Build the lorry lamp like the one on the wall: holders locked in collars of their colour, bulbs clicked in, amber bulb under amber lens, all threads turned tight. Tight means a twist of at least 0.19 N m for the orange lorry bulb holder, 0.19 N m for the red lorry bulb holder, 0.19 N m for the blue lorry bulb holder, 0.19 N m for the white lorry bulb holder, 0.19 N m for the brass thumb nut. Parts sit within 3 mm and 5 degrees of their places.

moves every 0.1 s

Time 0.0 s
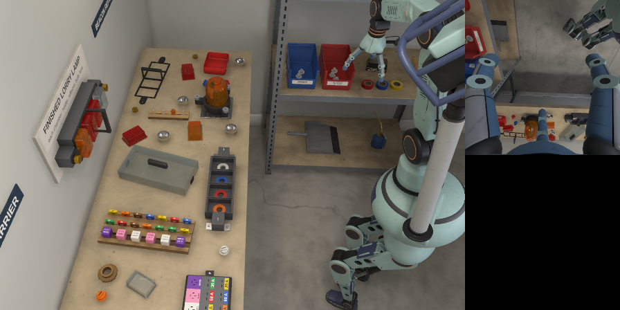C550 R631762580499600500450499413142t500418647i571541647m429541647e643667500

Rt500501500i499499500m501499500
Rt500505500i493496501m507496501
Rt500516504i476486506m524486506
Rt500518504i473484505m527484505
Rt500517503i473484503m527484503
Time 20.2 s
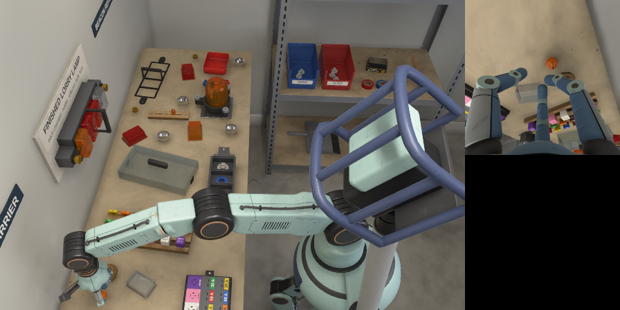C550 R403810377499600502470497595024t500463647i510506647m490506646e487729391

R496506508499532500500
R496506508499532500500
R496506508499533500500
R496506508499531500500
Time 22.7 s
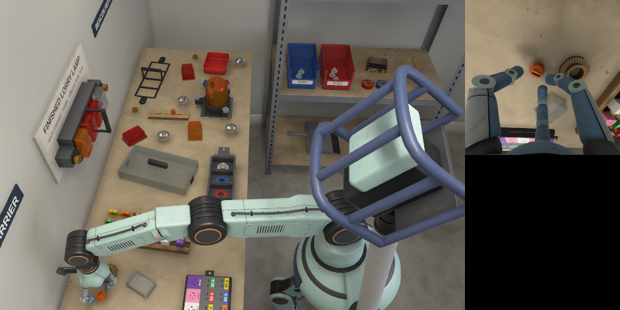C550 R399824384500600500548500588031t500457647i512507647m488507646e483742395

R500517500
R500515500
R500512500
R500507500
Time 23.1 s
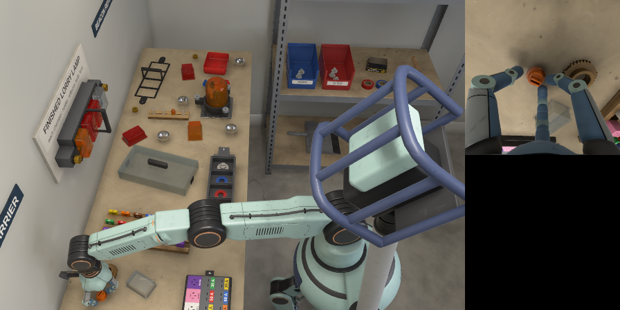C550 R399829384500600500548500588031t500457647i512507647m488507646e483746395

hold
hold
Rt500508500i498499500m501499500
Rt500507500
Rt500507500
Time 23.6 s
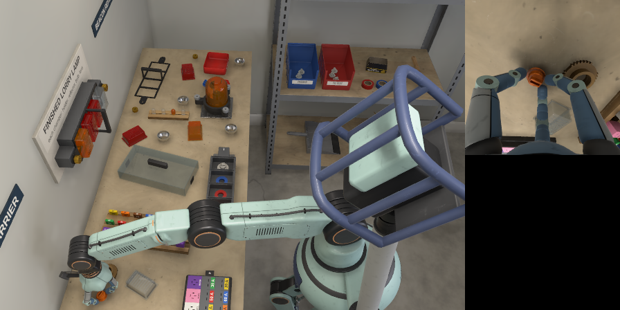C550 R399830384500600500548500588025t500463647i510507647m489506646e483747395

Rt500507500
Rt500507500
Rt500506500
Rt500505499i500499500
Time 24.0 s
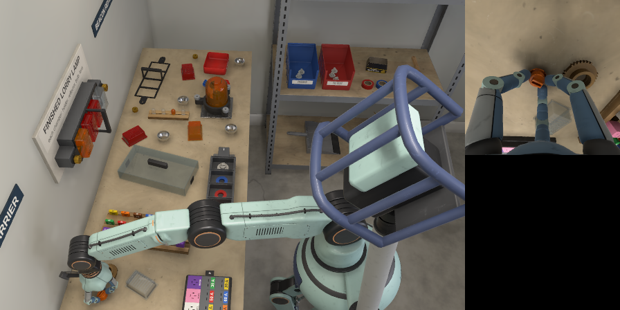C550 R399830384500600500548500588021t500470647i510507647m489506646e483747395

Rt500506499
Rt500507498i500497499m501499500
Rt500508498i500496499m501499501
Rt500508497i500495498m502498500
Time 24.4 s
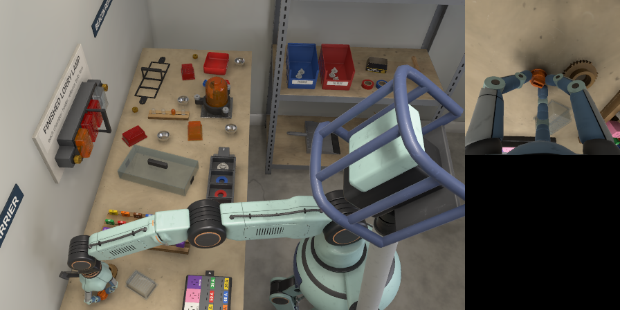C550 R399830384500600500548500588020t500472647i511507647m490507647e483747395

Ri499493498m502497500
R500499501t500506497i498492497m502495498
R501492501
R503484503500502500500
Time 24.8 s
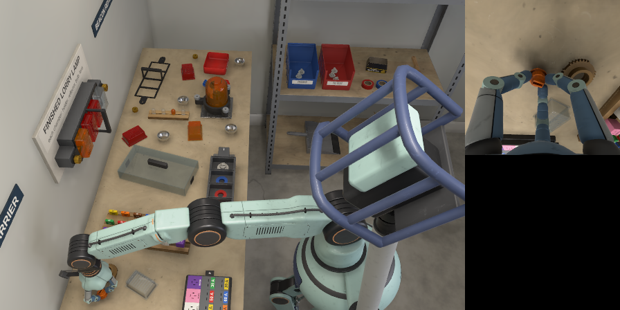C550 R399827384500600500548500588019t500471646i512506647m491506647e483745395

R512477511500507500500
R524475520500512500500
R534476527500515500500
R538482531500516500500
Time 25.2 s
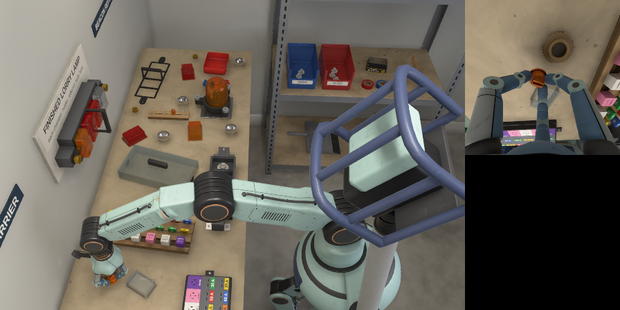C550 R408819392499600500561500579019t500471646i512506647m491506647e488722399

R540487533500516499500
R540491533500516499500
R540493533500516499500
R540494533500516499500
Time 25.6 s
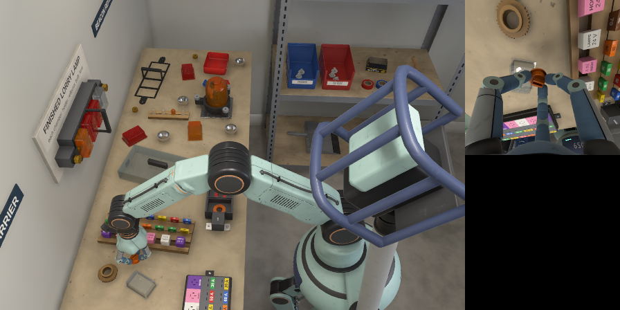C550 R428813408499600500580501560019t500471646i512506647m491506647e498703406

R541495533500516499500
R540496533500516499500
R541496534500516499500
R541497533501516499500
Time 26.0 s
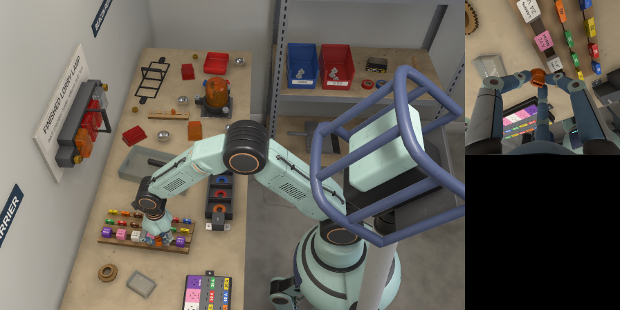C550 R446812422500600500592500538019t500471646i512506647m491506647e508691413

R541498534501516499500
R540499534500515499500
R540500534500516499500
R540500533500516500500
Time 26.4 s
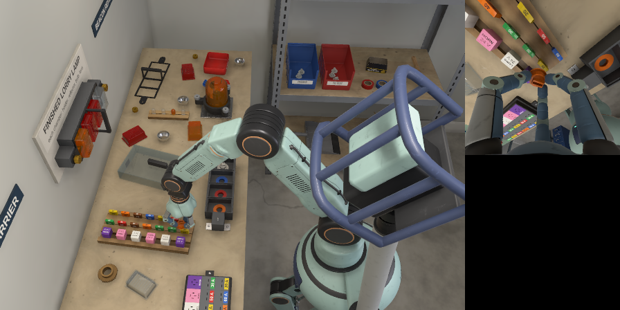C550 R463811437500600500599500515019t500471646i512506647m491506647e517684419

R541501533500516500500
R541502534501515499500
R541504534501511499500
R539505533500506500500
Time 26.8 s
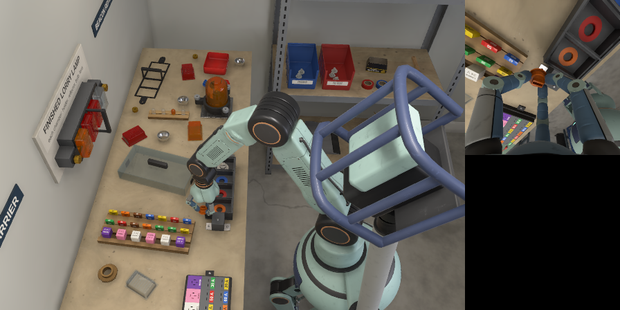C550 R479812450500600500600500497019t500471646i512506647m491506647e525680424

R537507532500503500500
R532510527
R520514516
R508515507
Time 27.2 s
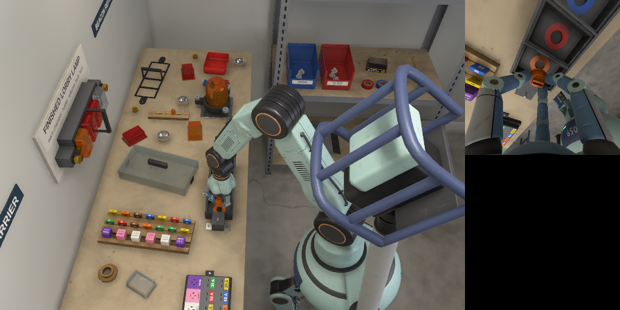C550 R492817461499600500600501494019t500471646i512506647m491506647e528680431

R502510501
hold
hold
R500500500
hold
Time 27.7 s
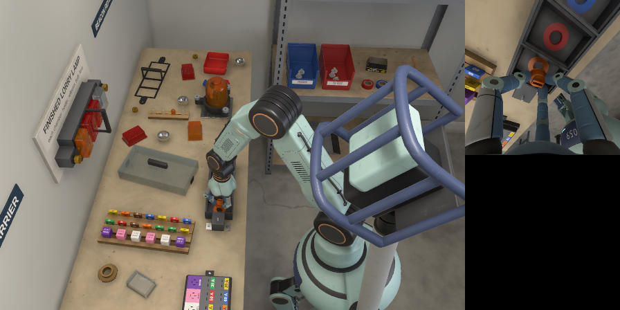C550 R492819461500600500600500495019t500471646i512506647m491506647e526681432

hold
hold
R498509501500501495500
R497518502501501491500
R496518502501500493500
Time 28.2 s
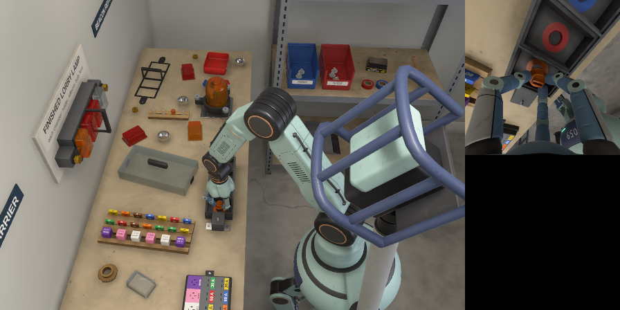C550 R492823461507600501600493494019t500471646i512506647m491506647e522685434

R498511501
R501508500
R501507500
Rt500501501m499500500
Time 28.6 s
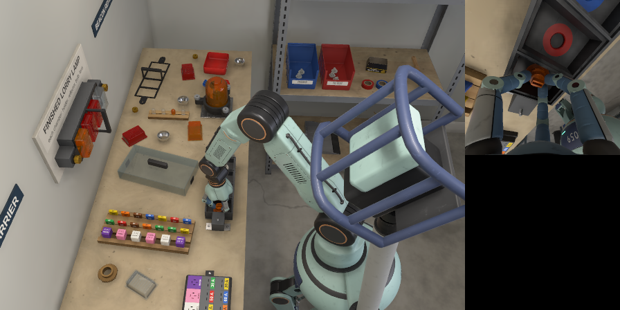C550 R492826462509600501599491494018t500471646i511505646m491506647e519687435

Ri500497499
Rt500503501
Rt500506499
Rt500507498
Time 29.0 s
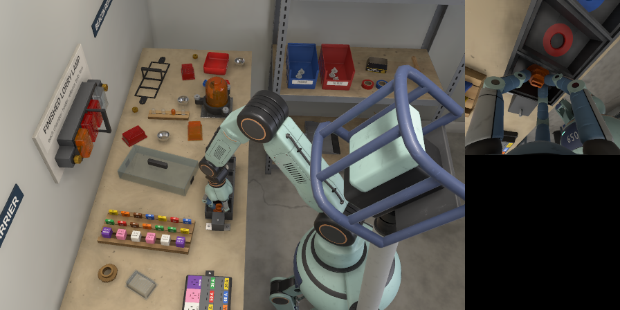C550 R492826462509600501599491494019t500470648i510505646m492506647e519688435

R500499500t500508497i500496499
R501493500
R501485500
R500480500t500500499
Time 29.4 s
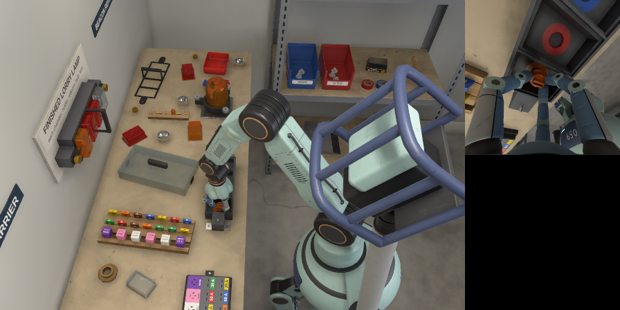C550 R492823462509600501599491494020t500472647i512506647m490507647e521686434

R500486500m500498500
hold
Rt500503499i499497499
Rt500505498
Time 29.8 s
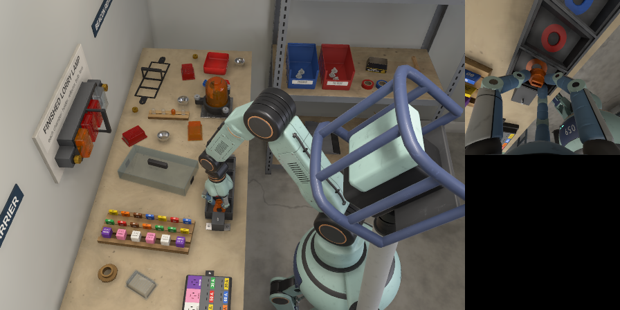C550 R492820462508600501599492494021t500469647i512505646m490506647e523683432

Rt500508498
hold
hold
Rt500500501
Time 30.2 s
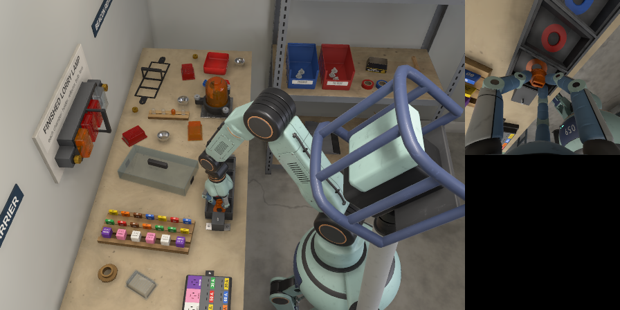C550 R492820462509600501599492494020t500472646i513506647m490507647e523683433

hold
Rt500501500i499497499
R500501500499500500500t500504499
R500508500497500500500t500506497
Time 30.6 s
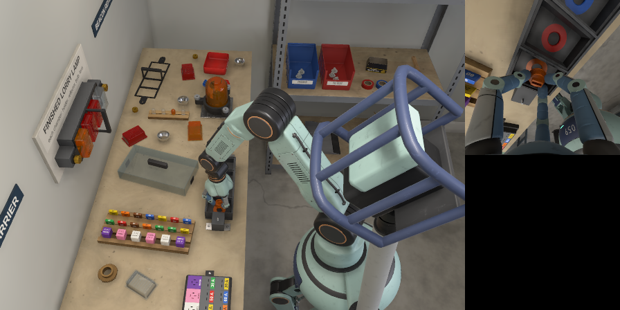C550 R492820462509600500599491494021t500470648i513505647m490506647e523684433

R499515500496501500500
R499514500
R500510500499500500500
R500508500
